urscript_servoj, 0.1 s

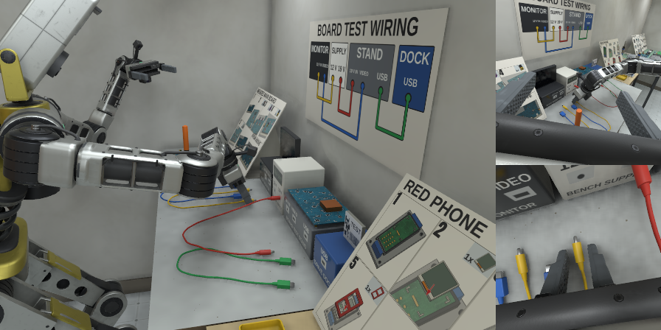R joints 77 20 -85 83 -129 86 83, 569 -93 16, 42 -16 -89, -34 -94 0, 26. L joints 45 45 15 93 -63 91 -40, 443 298 360, 34 -94 -7, -93 -33 -13, 110. Torso joints 280. Base. Camera 87 -961 480, 46 82 -34, 87 -49 0
servoj([1.3395, 0.3505, -1.4761, 1.4443, -2.2522, 1.4982, 1.4545]) # right
rq_move(194) # right
servoj([0.7902, 0.7821, 0.2643, 1.6230, -1.1003, 1.5891, -0.7031]) # left
rq_move(0) # left
set_torso([0.280])
set_base([0.000, 0.000, 0.0000])

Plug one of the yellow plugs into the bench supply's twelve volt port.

rq_move(254) # right
